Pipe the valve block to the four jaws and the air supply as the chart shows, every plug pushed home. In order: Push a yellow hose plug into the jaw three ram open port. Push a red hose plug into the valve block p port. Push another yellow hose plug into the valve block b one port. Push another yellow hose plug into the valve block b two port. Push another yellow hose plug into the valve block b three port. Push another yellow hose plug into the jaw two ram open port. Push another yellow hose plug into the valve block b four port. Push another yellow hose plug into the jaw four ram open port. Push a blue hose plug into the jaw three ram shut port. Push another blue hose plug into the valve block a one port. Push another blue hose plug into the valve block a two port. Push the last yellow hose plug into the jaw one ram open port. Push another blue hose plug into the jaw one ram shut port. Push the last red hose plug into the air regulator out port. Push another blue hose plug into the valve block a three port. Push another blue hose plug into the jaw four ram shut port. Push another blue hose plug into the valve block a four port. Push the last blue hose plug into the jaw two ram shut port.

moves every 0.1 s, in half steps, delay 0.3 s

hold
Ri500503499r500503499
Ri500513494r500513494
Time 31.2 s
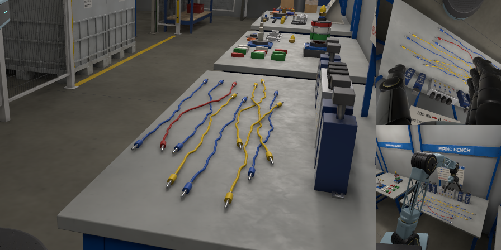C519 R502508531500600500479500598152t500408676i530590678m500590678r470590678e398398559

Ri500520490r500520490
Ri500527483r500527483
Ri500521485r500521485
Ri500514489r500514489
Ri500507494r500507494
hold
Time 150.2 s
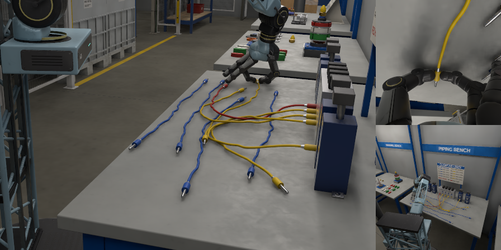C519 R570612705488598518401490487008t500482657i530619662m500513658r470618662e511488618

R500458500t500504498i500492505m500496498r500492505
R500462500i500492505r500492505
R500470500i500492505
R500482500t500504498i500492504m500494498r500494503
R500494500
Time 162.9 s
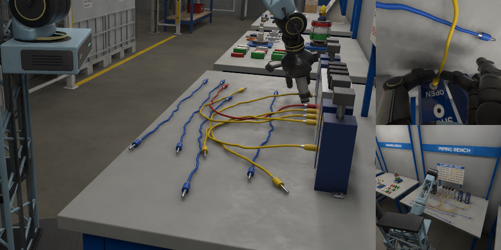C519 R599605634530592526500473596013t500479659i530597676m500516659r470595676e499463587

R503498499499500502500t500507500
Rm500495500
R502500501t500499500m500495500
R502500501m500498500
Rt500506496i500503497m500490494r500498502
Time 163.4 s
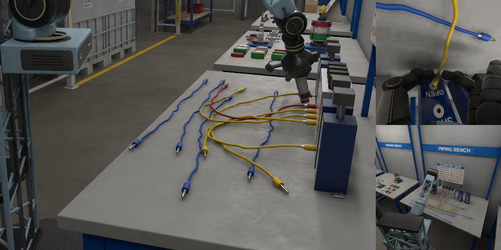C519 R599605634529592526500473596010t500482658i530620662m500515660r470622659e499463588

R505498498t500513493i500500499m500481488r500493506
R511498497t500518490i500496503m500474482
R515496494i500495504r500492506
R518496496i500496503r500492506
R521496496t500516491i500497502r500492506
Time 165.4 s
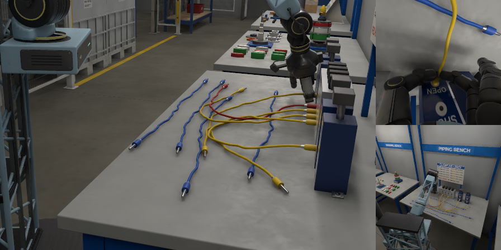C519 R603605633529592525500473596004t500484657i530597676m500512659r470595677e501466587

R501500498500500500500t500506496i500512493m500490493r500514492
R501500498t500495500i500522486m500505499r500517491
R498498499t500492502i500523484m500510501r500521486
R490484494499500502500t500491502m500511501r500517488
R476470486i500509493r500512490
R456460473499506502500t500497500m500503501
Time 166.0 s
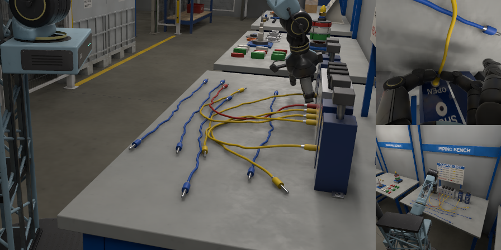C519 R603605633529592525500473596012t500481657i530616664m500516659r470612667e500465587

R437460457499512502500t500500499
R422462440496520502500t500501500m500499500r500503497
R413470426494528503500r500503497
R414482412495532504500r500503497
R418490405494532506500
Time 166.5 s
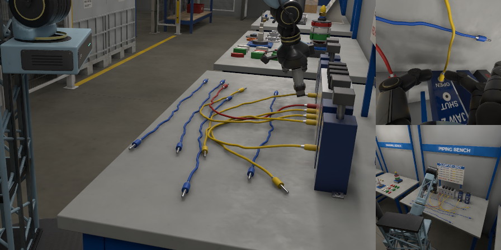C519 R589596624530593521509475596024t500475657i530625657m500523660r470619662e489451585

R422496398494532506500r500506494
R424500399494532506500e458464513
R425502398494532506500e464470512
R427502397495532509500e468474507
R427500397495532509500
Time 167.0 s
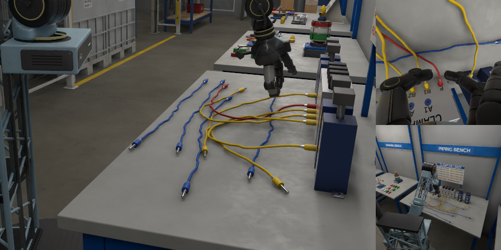C519 R568593598532594508538480590023t500476658i530625657m500523660r470618662e475437586

R427502397496532507500
R427500397494532506500
R426502396496532507500
R427500397496532507500
R428502395496532507500
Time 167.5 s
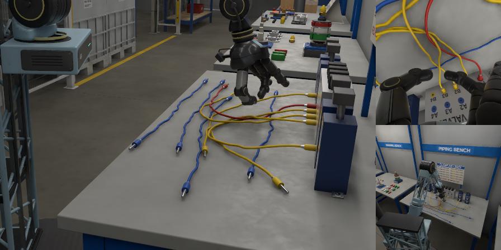C519 R548594570527596496564485576023t500476658i530625657m500523660r470619662e466431585

R427502397497532510500
R427502397498532508500
R427502397498532508500
R432508402498530508500
R445524418499524506500
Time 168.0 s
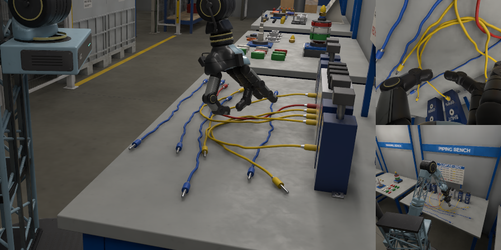C519 R529594543519597488584490554023t500476658i530625657m500523660r470619662e461429580

R457540439500518504500
R475544463498512503500
R490538485
R499522497
R498508499500500500500
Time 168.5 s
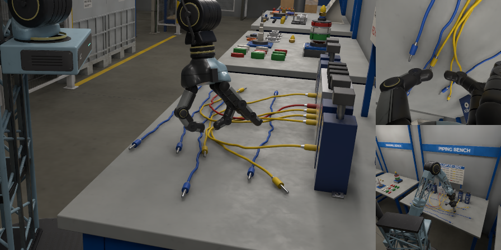C519 R515601523512598484593495535023t500476658i530625657m500523660r470619662e464432571

hold
hold
R498514508
R496528511500498500500
R500532509
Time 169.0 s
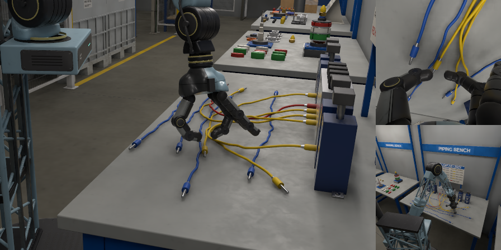C519 R515604523511598484593495535023t500476658i530625657m500523660r470619662e466434570

R505524503500498500500
R511514501500494500500
R516506500500488500500
R517502498500484500500
R517502498500484500500
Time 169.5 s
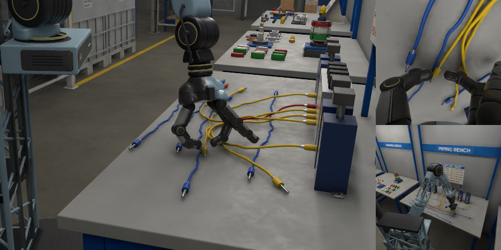C519 R515610525512598484593495538023t500476658i530625657m500523660r470619662e471438568

R518504501500486500500
R518504501500486500500
R510506499
R503508499
hold
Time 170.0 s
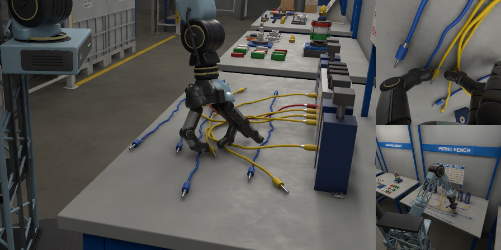C519 R520611525513598486586496550023t500476658i530625657m500523660r470619662e471439565

hold
R500502504t500502500m500498500
R499502506t500505500m500495500
R499502506
Rt500504500m500495500
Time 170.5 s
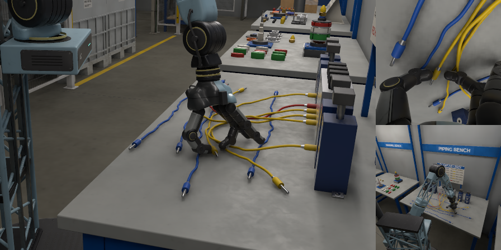C519 R521612525513598486586496551023t500476658i530625657m500522660r470619662e471440564

Rt500504500m500495500
Rm500495500
Rt500504500m500495500
Rt500500499m500498499
R499492502t500504497i500498502m500492496r500504497
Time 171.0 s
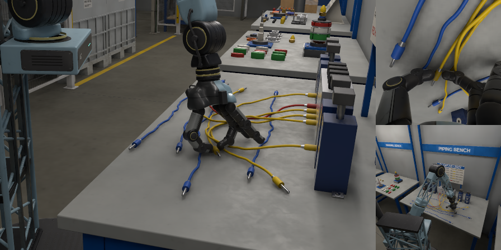C519 R521612525514598486586496551012t500481658i530625657m500517661r470619662e471440565

R497480501t500507496i500494505m500487493r500501500
R498466499t500510495i500491508m500484491r500496503
R500458500i500492507r500491507
R502462501i500492506r500492506
R500472500i500492506r500496503
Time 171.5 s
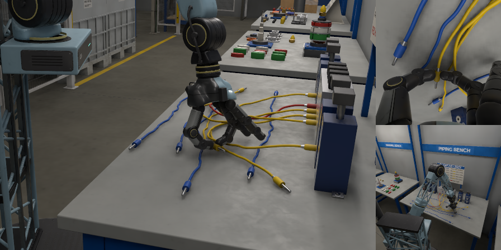C519 R520608525514598486586495551007t500482658i530620662m500513659r470619662e469437566

R500484500r500498501
Ri500498501
hold
Rr500496502
R502496501501498498500r500494503
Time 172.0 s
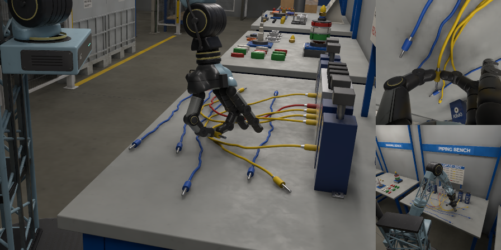C519 R520602526514598486586495551007t500483658i530608670m500513659r470608670e465434568

R510482506501494498500
R522468515502488497500r500494503e479484504
R543468529505472496500r500494503
R563480543510458494500
R580492550513450494500i500505497r500495502
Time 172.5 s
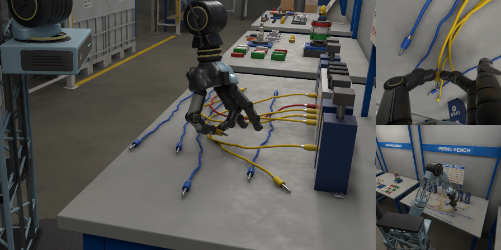C519 R523598527516598487583494555007t500483658i530603673m500513659r470602673e462432568

R589498557515446494500
R593500559516442495500
R594502558518442496500
R595508551518442496500
R596516545517446498500e546576434
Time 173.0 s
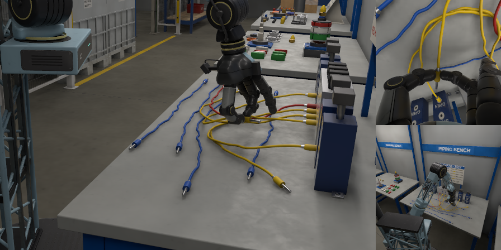C519 R544596541521598506550484585007t500483658i530607671m500513659r470595676e461437554

R590526528513464498500
R575534513507482499500
R554534503
R537526496
R519514495
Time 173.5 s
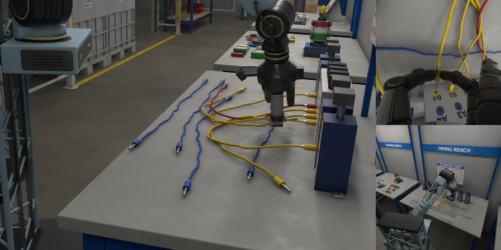C519 R567600551515596525515473595007t500483658i530608670m500513659r470595676e473455540

R508504498
hold
hold
hold
R507500499
R515500497501500503500
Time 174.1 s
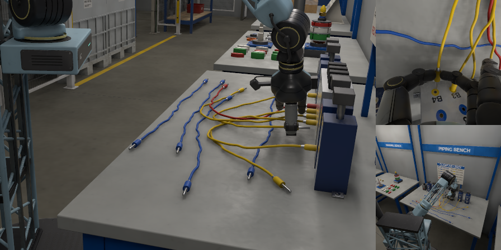C519 R572604550515596525515473595007t500483658i530608670m500513659r470595676e477460539

R515500497
R514498496
R511498497
R511498497
R512498500
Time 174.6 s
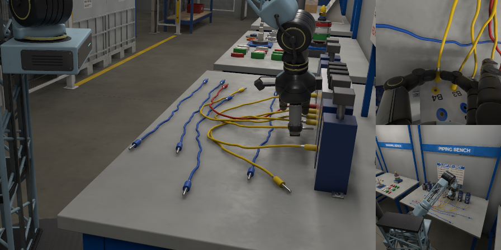C519 R575604550514596525515473595007t500483658i530608670m500513659r470595676e479462540

R511494501
R511494501
R512494500500500500500
R512494500
R512496500
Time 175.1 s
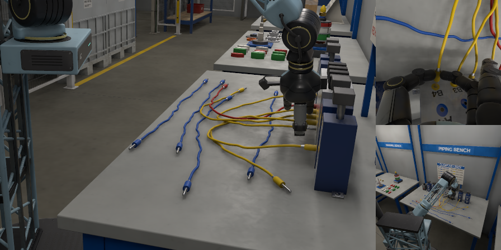C519 R578603549514596525515473595007t500483658i530608670m500513659r470595676e480463540

hold
R509498500
hold
hold
R504498500t500507496m500489494
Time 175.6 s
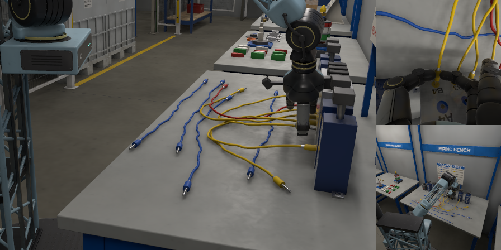C519 R579603549514596525516473595007t500482658i530608670m500513659r470595676e481464540

R503498502t500502498m500496498
R501502503499494490500t500499500m500501500
R495508504497488477500
R489510503497484473500t500499500m500501500
R489510503498486476500t500499500m500501500
R494508503498490483500t500497500m500503500
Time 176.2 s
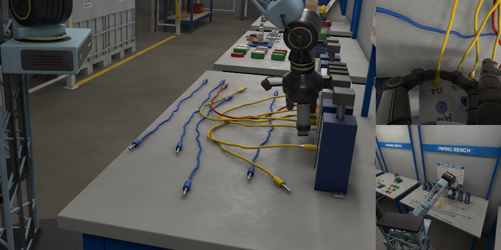C519 R580604550520595525509473596009t500481658i530608670m500514659r470595676e479463538

R496504502499496493500t500495500m500505500
Rt500495500m500505500
R500500500m500502500
Rt500499500i500502499r500504498
Rt500502500i500508494r500515492
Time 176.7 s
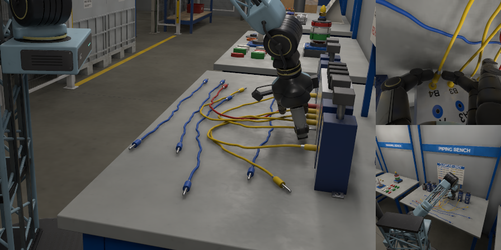C519 R578605550530592526499474596018t500477658i530608670m500519660r470595676e474462532

R498500499t500505500i500517487m500498501r500529481
R495504502t500506500m500496501r500525483
R494506503t500505500m500495500
R496504502501502503500t500504500m500495500
Rt500499500m500495500
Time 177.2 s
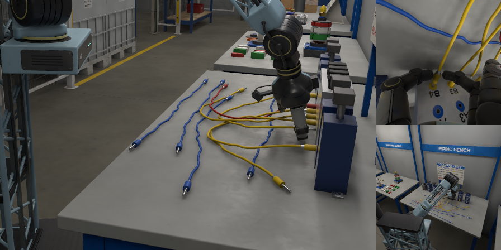C519 R578606550530592526499473596015t500479658i530619662m500518660r470620661e474462532

R500500500500500500500t500503497i500501499m500493496r500499501
R500498500t500510494i500498502m500484490r500493506
R502494497t500516490i500494505m500476483
R502492497t500516491i500491507r500492506
R504492498t500516491i500491507m500475484r500492506
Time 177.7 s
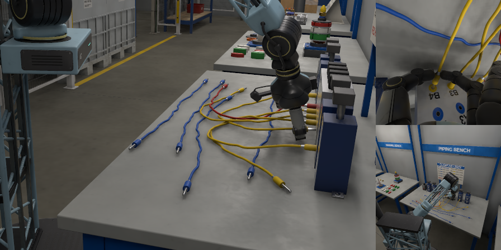C519 R577606550529592526500473596008t500481657i530622660m500513659r470623659e474462532

R505496498t500516491i500494504m500474483r500492506
R507498499i500497502r500492505
R508498498t500516491r500492505
R511498497r500492505
R512500495r500492505
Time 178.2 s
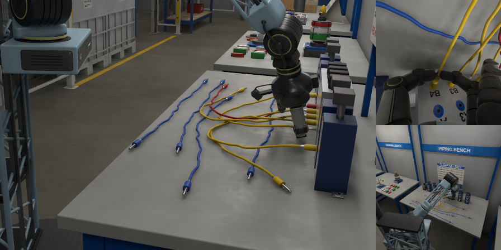C519 R578605550529592526500473596006t500483657i530607671m500513659r470610668e474462532

R513500498i500502499r500493504
R514498496
R516498495
R519498495
R525496493
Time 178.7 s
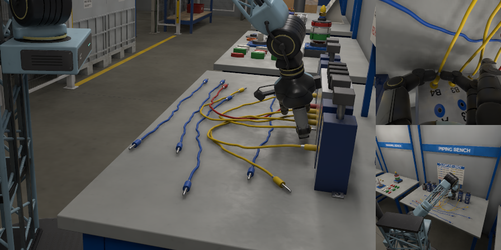C519 R580605549529592526500473596006t500483657i530607671m500513659r470599675e475463532

R527498492t500516491r500498500
R522500494
R519498495r500498501
hold
hold
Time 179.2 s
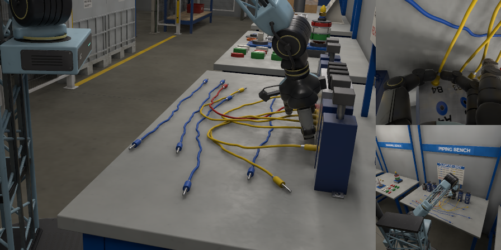C519 R582605548529592526500473596006t500484657i530608670m500513659r470597675e476465532

R513498498r500498501
R510498499
hold
hold
R504498498t500511494m500481489
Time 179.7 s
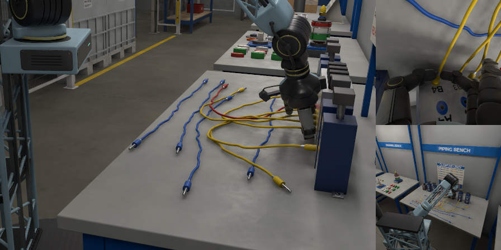C519 R582605548529592526500473596006t500484657i530608670m500513659r470595676e476465532

R498500496t500503499m500495498
R498500496t500499500m500499500
R498498496m500499500
R488484493t500499499m500499499
R476468486500502500500t500499499m500500499
R458452469497506501500t500496500m500503499
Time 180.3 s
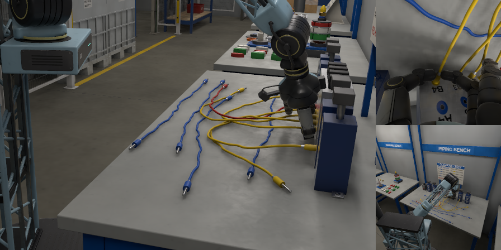C519 R582605548529592526500473596009t500482657i530608670m500515660r470595677e475464532

R444452452496510502500t500493501i500507495m500508500r500512493
R440462423493514505500t500492501i500512491m500509500r500517491
R445478398492520507500i500512491r500523486
R456490383491522508500i500510492r500516489
R462498377491522508500r500510492
